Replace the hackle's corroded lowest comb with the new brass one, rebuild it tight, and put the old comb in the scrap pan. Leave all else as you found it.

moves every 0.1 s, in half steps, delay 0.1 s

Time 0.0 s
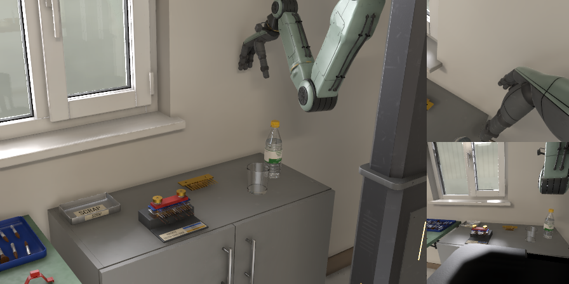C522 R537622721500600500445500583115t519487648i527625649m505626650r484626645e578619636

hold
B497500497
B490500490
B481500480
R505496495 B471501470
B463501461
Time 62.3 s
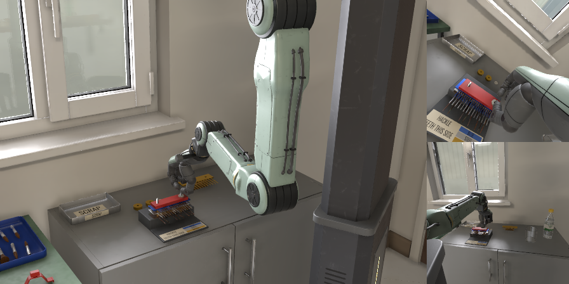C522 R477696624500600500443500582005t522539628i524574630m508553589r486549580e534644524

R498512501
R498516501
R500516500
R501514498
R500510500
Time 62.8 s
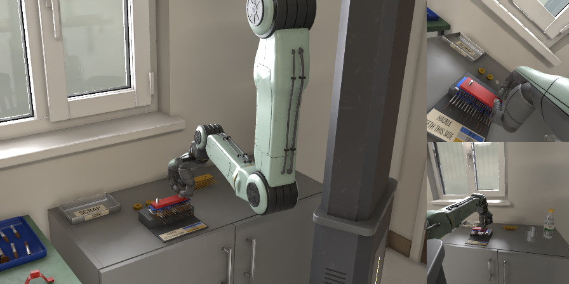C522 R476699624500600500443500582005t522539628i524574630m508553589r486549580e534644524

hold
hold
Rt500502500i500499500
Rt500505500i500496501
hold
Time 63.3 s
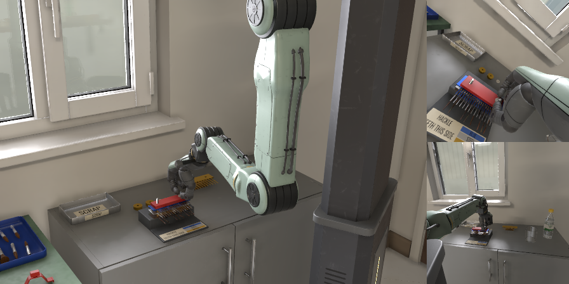C522 R476700624500600500443500582004t522540628i524573630m508553589r486549580e534644524

Rt499500500i500499500
Rt500501498i500499498m500500499r500500499
Rt501503497i501496497m500500496r500500496
Rt501504498
Ri501496499m500500496r500500496
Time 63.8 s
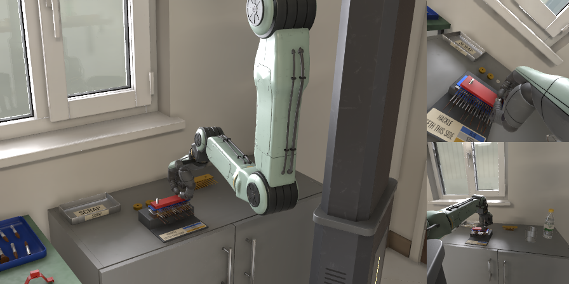C522 R476701624500600500443500582003t522541628i524572630m508553587r486549577e534644524

Rm500500496r500500497
Rm500500496r500500497
Rm500500496r500501497
hold
R500498500m500500496r500501497
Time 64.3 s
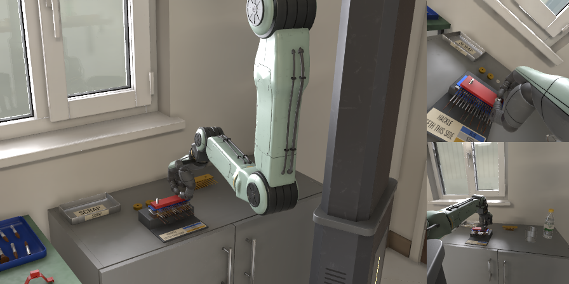C522 R476700624500600500443500582003t522541629i524572630m508553581r486549572e534644524

R500494500
R500488500m500500497r500501497
R500484500m500501498
R500480500
R500480500
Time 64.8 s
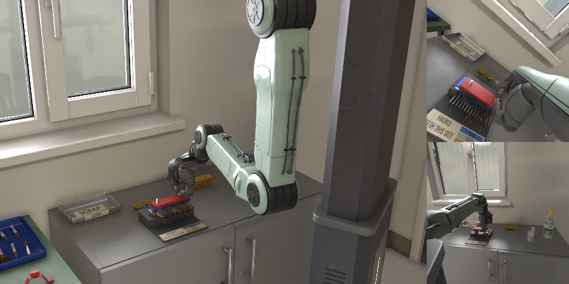C522 R476698624500600500443500582003t522541628i524572630m508553576r486551568e534644524

R500486500r500501499
R500496500
hold
hold
R498488508
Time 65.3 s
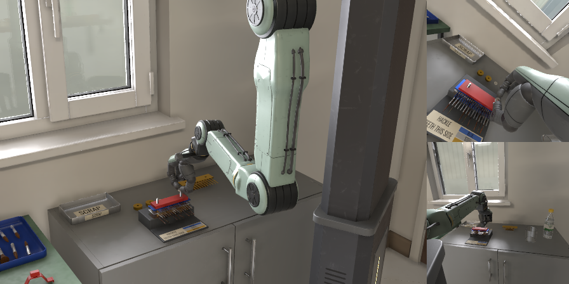C522 R476695624500600500443500582003t522541628i524572630m508554576r486552567e534644524

R493478519
R484480543
R476488564
R473496576
R472504579
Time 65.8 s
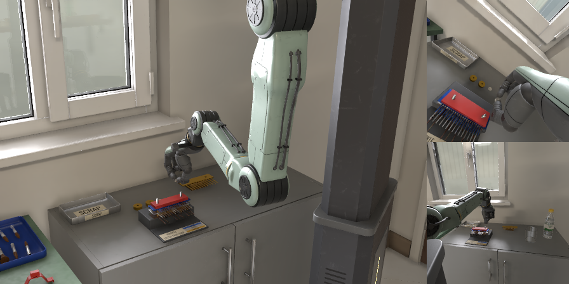C522 R472692637500600500443500582003t522541628i524572630m508554576r486552567e528644537

R475520570
R478538558
R481558553
R482572551
R485576539
